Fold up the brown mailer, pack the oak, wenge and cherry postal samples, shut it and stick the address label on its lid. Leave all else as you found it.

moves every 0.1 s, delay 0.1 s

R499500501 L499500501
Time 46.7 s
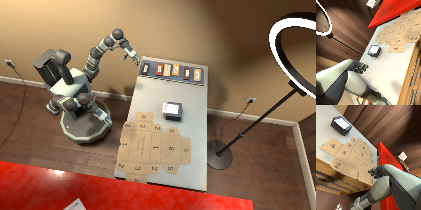C560 R437779383500600499587499451081t513490603i518589604m503590605r489590602e365772409 L473756484500600500413500550081t513510603i518411604m503411605r489410602e408766510

R499499501 L499499501
R499496501e501497499 L499496500e501497499
R498492500e501493499 L499492500e501493499
R498488500e501489499 L498488500e501489499
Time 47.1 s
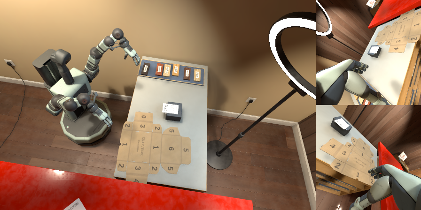C560 R437777383500600499587499451081t513490603i518589604m503590605r489590602e365771409 L473755484500600500413500550081t513510603i518411604m503411605r489410602e408764510

R499485500e501486499 L498485501e501486499
R499482501e501483500 L499482501e501482500
R499479501e501481499 L499479501e502481499
R499476501e501480499 L499476501e505481498
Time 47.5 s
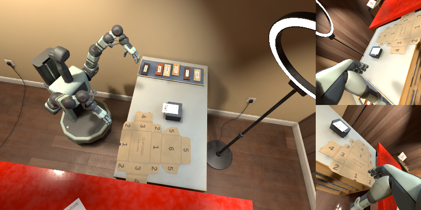C560 R437770384500600499587499451081t513490603i518589604m503590605r489590602e365764409 L473747484500600500413500550081t513510603i518411604m503411605r489410602e408757510

R499473500e501480498 L499473500e509482498
R499474500e501480498 L499475500e508482498
R499477500e501480499 L499478501e503480499
R499478500e501480499 L499478500e502480499
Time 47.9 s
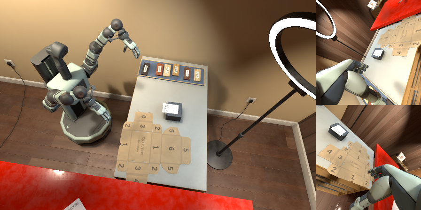C560 R437759383500600499587500451081t513490603i518589604m503590605r489590602e364754409 L473737484500600500413500550081t513510603i518411604m503411605r489410602e410749509

R498478501e501480499 L498477500e502480499
R499479501e501480500 L499479501e500479500
R499480501e501480500 L499480501e500479500
R499478501e501480499 L499478501e502480499
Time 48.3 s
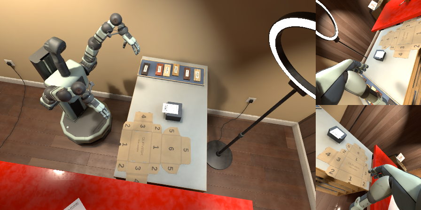C560 R437750383500600499587499451081t513490603i518589604m503590605r489590602e364745409 L473728484500600500413500550081t513510603i518411604m503411605r489410602e410740509

R499478500e501480499 L498478500e501479499
R499478500e501480499 L498478500e502480499
R498479501e501480499 L498479500e502480499
R498479501e501480499 L499480501e501480499
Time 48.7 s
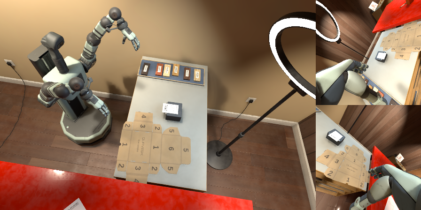C560 R437741383500600499587499451081t513490603i518589604m503590605r489590602e364736409 L473719484500600500413500550081t513510603i518411604m503411605r489410602e410731509

R499480500e502480499 L499480501e500480499
R499478500e502480499 L499478501e503480499
R499478501e502480499 L499478501e502479499
R498479501e501479500 L499479501e500478500
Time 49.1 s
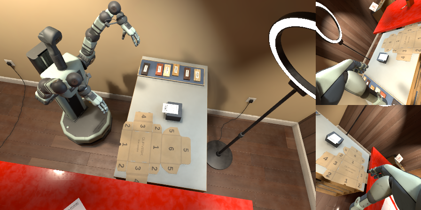C560 R437732383500600499587499451081t513490603i518589604m503590605r489590602e364727409 L473710484500600500413500550081t513510603i518411604m503411605r489410602e410722509

R498479501e501479500 L498478500e501479499
R498478501e501479499 L498478500e501479499
R499477500e502480499 L498478500e502480499
R499479500e502480499 L499479501e502480499
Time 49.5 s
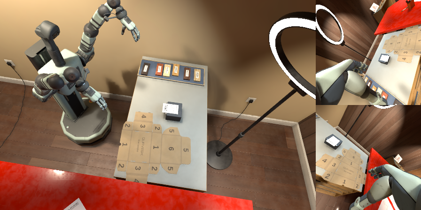C560 R437723383500600499587499451081t513490603i518589604m503590605r489590602e364718409 L473701484500600500413500550081t513510603i518411604m503411605r489410602e410713509

R499479501e501480499 L499478501e503480499
R499479501e502480499 L499479501e500479500
R498478501e501480499 L498479501e501479500
R498478500e501480499 L498479501e502480499
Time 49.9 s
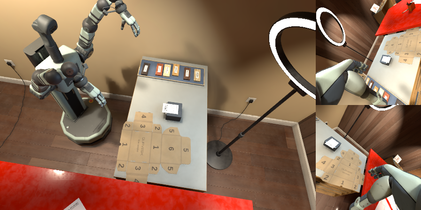C560 R437714383500600499587499451081t513490603i518589604m503590605r489590602e364709409 L473692484500600500413500550081t513510603i518411604m503411605r489410602e410704509

R498479500e501480499 L498478500e502480499
R499480501e502480499 L499479500e501479499
R499479501e502480499 L499479501e501479499
R499478501e501479500 L498479501e501479499
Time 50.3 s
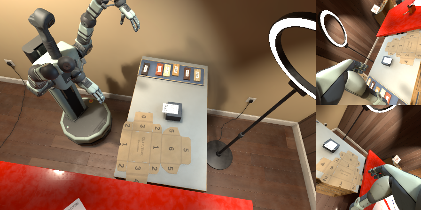C560 R437705383500600499587499451081t513490603i518589604m503590605r489590602e365700409 L473683484500600500413500550081t513510603i518411604m503411605r489410602e410694509

R498477501e501479499 L498477501e502480499
R498478501e501480499 L498478501e502479499
R498479500e502480499 L499479501e502479500
R499479500e502480499 L499479500e501479500
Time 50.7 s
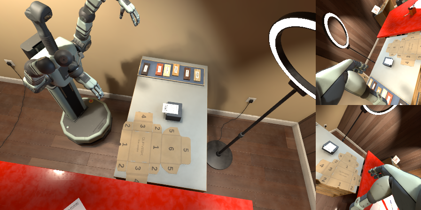C560 R437697383500600499587499451081t513490603i518589604m503590605r489590602e364693409 L473675484500600500413500550081t513510603i518411604m503411605r489410602e410688509

R499481501e502480500 L499480500e499478500
R498484501e502480501 L498484501e495477501
R498487501e502484500 L498487501e496481500
R498490501e502490499 L498491501e500489499
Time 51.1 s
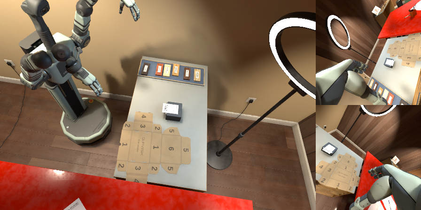C560 R437689383500600499587499451081t513490603i518589604m503590605r489590602e365682409 L473666484500600500413500550081t513510603i518411604m503411605r489410602e408676510

R499495501e502496499 L498494501e502496499
L499498500
hold
R498499501
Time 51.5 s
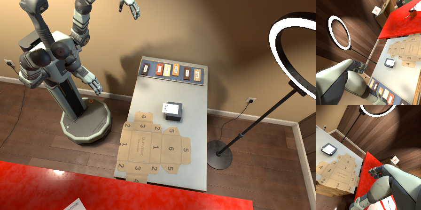C560 R438688383500600499587500451081t513490603i518589604m503590605r489590602e365681409 L473665484500600500413500550081t513510603i518411604m503411605r489410602e408675510

hold
hold
B500498501
B502492507
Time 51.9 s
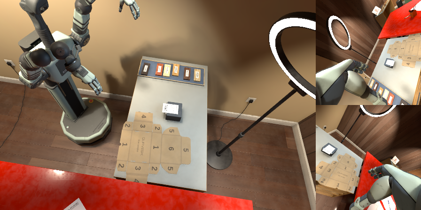C560 R437688383500600499587499451081t513490603i518589604m503590605r489590602e365681409 L473665484500600500413500550081t513510603i518411604m503411605r489410602e408675510

B505481516
B508469525
B510458533
B512449540
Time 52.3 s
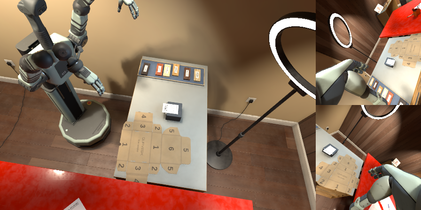C560 R441687381500600499590499456081t513490603i518589604m503590605r489590602e366681403 L471666484500600500411500545081t513510603i518411604m503411605r489410602e405675505

B514444545
B516440548
B517439549
B516439549
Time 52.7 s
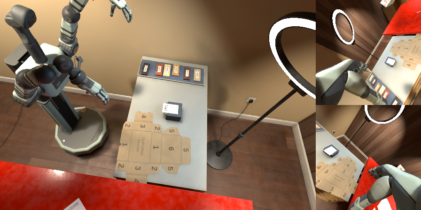C560 R448688368501600500595499470081t513490603i518589604m503590605r489590602e372681378 L463665474500600500405500531081t513510603i518411604m503411605r489410602e394675486

B515442547
B514448542
B512455536
B509464529
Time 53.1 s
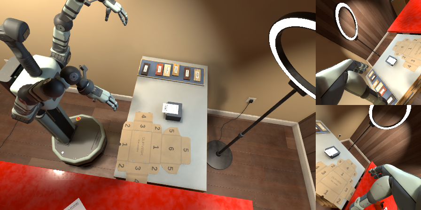C560 R457688359501600500598499482081t513490603i518589604m503590605r489590602e380681361 L458665465500600501402500519081t513510603i518411604m503411605r489410602e388675469

B506475520
B503487511
hold
hold
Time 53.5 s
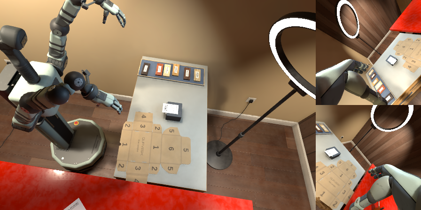C560 R461688356500600500599500486081t513490603i518589604m503590605r489590602e383681355 L457665463500600501401500515081t513510603i518411604m503411605r489410602e386674465

hold
hold
hold
hold
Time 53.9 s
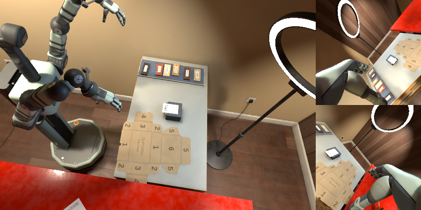C560 R460687358501600499599499486081t513490603i518589604m503590605r489590602e383681355 L457665465500600500401500515081t513510603i518411604m503411605r489410602e386675465

hold
hold
hold
hold
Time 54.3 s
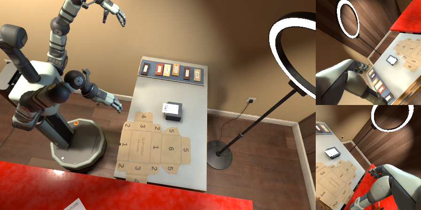C560 R460688358501600500599499486081t513490603i518589604m503590605r489590602e383681355 L457665464500600500401500515081t513510603i518411604m503411605r489410602e386675464

hold
Lt515493502i501494498m500497500
Lt540468497i502483491m500486497r499494498
Lt549442483i503476485m500477493r498483492
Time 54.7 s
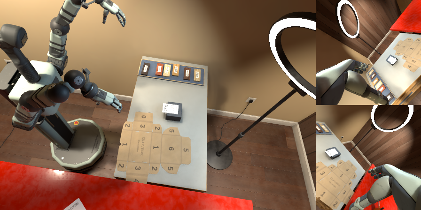C560 R460688358500600500599499486081t513490603i518589604m503590605r489590602e383681355 L457665464500600500401500515081t522507605i518408603m503408605r489410602e386675464

Lt531426466i504475480m500472487r497479488
Lt498433463m500479488r497478485
Lm500488491r498488491
Lt484482490m500492492r499492493
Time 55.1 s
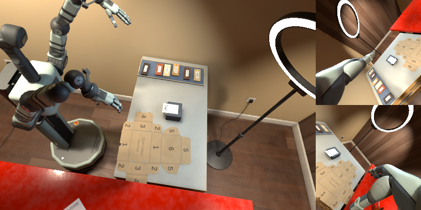C560 R460688358500600500599499486081t513490603i518589604m503590605r489590602e383681355 L457665465500600500401500515032t562425569i522383586m503377592r486384588e386675464

Lt490493498r499495495
Lt494497499
Rt515507502i501506498m500503500 Lr500499498
Rt540532497i502517491m500513497r499506498 Lt498498499
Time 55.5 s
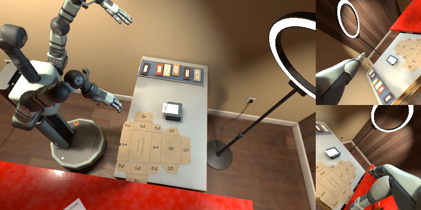C560 R460688358501600500599499486081t516491604i518590604m503590605r489590602e383681355 L457665464500600500401500515025t548414563i522382585m503371586r485378582e386675465

Rt549558483i503524485m500527490r498518492 Lt496498499
Rt531574466i504525480m500527488r497522488 Lt499499499
Rt498567463m500524485r497522484
Rm500512490
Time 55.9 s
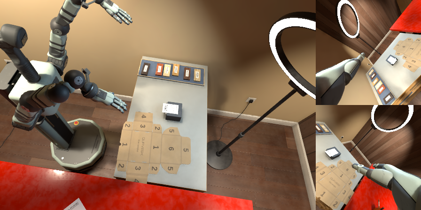C560 R460688358501600500599499486040t566567573i522616587m503622593r487613590e383681355 L457665464500600500401500515023t546412562i522382585m503371586r485379582e386675465

Rm501507493r499508492
Rt490507497r499504496
Rt493504499
R500502501501499500500
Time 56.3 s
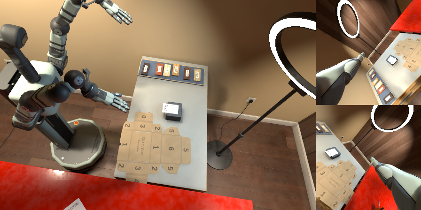C560 R460688358500600500599499486026t550585564i522618585m504629586r485621582e383681355 L457665464500600500401500515023t546412562i522382585m503371586r485379582e386675465

R505506502505497501500t498501500
R512513504509494501500t500501499e507506491
R519520505514491501500e508508489
R525526507518489500500e511511484
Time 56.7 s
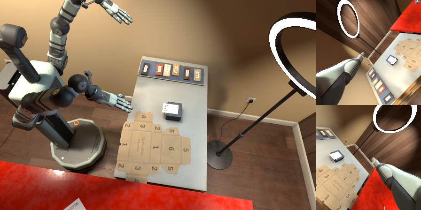C560 R465693360499599512600502495024t547587563i522618585m504629585r485622582e385683352 L457665465500600500401500515023t546412562i522382585m503371586r485379582e387675464

R529530507522488498500e514514480
R534534506524488496500e515518477
R537538504525490494500e515521473
R539543501525494491500e515525471
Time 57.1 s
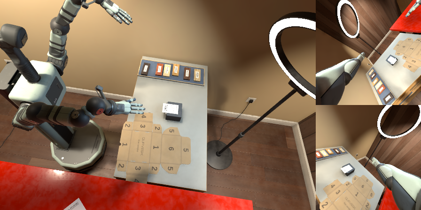C560 R478704363498592540599498510024t547587562i522618585m504629585r485622582e389687346 L457665464500600500401500515023t546412562i522382585m503371586r485379582e386674465

R539549497523499489500e513528470
R537556492518503489500e512531469
R531562489512507489500e509532468
R523567486506511491500e506533469
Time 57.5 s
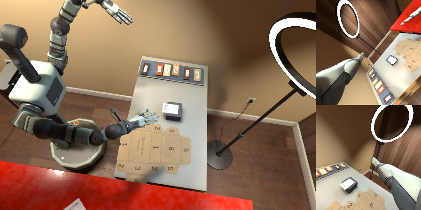C560 R495726362510575565598480508024t547587562i522618585m504629585r485622582e395699333 L457665464500600500401500515023t546412562i522382585m503371586r485379582e386675465

R513571484499512493500e503535470
R503575480491512496500e500536470
R492577472484510501500e497535472
R481579465479508505500e494534474
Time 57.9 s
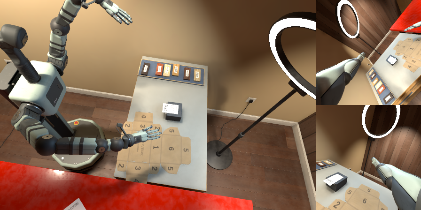C560 R501757353526576559596472493024t547587562i522618585m504629585r485622582e395712319 L457665464500600500401500515023t546412562i522382585m503371586r485379582e386675464

R472575462477505508500e492533476
R465568463476501510500e490530479
R461558466477498511500e490525483
R461547470479496511500e489520486
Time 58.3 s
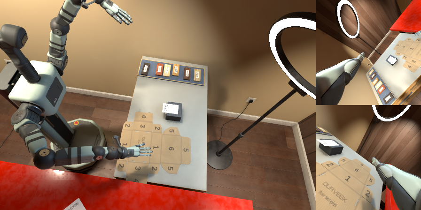C560 R487791335516595526599484496024t547587562i522618585m504629585r485622582e389728306 L457665464500600500401500515023t546412562i522382585m503371586r485379582e386674464

R464537474481495510500e491518489
R469527479484495509500e491515491
R475519484488496507500e494510494
R482512489492497505500e497505497
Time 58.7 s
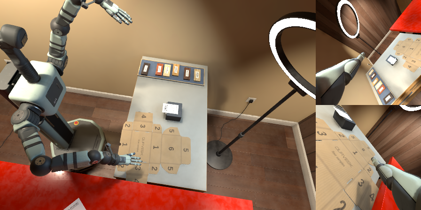C560 R473804324503600504600497505024t547587562i522618585m504629585r485622582e384735302 L457665464500600500401500515023t546412562i522382585m503371586r485379582e387675464

R490505495496498503500e499503499
hold
hold
hold
hold
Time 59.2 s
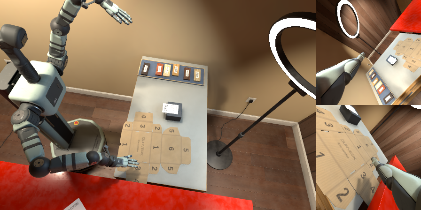C560 R471806323500600500600500506024t547587562i522618585m504629585r485622582e384735301 L457665464500600500401500515023t546412562i522382585m503371586r485379582e387675464

hold
R499498502
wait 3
L499501501
L503505500501500501500
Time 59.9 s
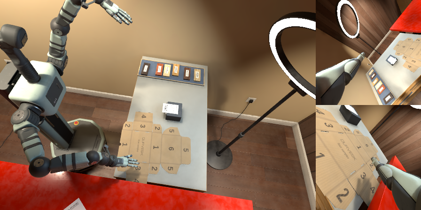C560 R471806323500600500600500506024t547587562i522618585m504629585r485622582e384735301 L457665464500600500401500515023t546412562i522382585m503371586r485379582e387675464

L512515497503501503500
L524528492505503505500
L534543487506504507500e518509493
L541558483508505509500e521512491
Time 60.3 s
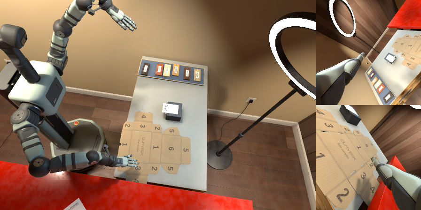C560 R471806323500600500600500506024t547587562i522618585m504629585r485622582e384735301 L464674462495600506402494517023t546412562i522382585m503371586r485379582e390676463

L544574479510507510500
R498499501 L544590474512510511500
L540607468512512513500
L531623463511515514500
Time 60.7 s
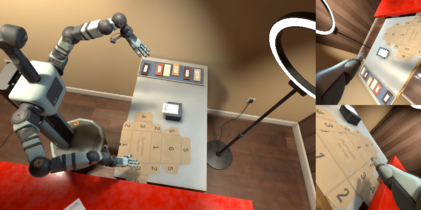C560 R471806323500600500600500506024t547587562i522618585m504629585r485622582e384735301 L482708452480595523407475526023t546412562i522382585m503371586r485379582e400682458

L519632460508516513500
L508626462503513508500
L501608466498506502500
L497585470494501497500e524530508
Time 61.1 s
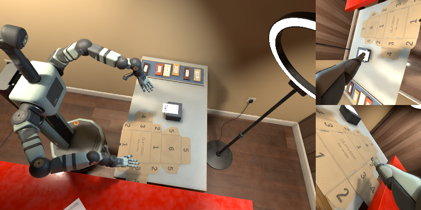C560 R471806323500600500600500506024t547587562i522618585m504629585r485622582e383735301 L490766434472589536419458541023t546412562i522382585m503371586r485379582e416699453

L493572471491498494500e524530514
L490561471491497493500e520529514
L488552470491496493500e517528511
L486544470492496493500e516530511
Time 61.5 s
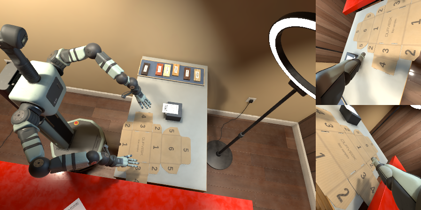C560 R471806323500600500600500506024t547587562i522618585m504629585r485622582e383735301 L486794420478595524415469542023t546412562i522382585m503371586r485379582e424710458

L485534473492496492500e514528512
L486525476492497491500e511526513
L487516479492497491500e509523511
L489510482492496492500e507522510
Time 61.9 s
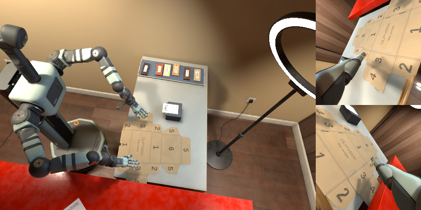C560 R471806323500600500600500506024t547587562i522618585m504629585r485622582e383735301 L481805409488599512410484540023t546412562i522382585m503371586r485379582e429721464

L491505485493496493500e506520507
L493501489494497494500e505517507
L495499492495497494500e503513507
L496499495496497495500e502510504
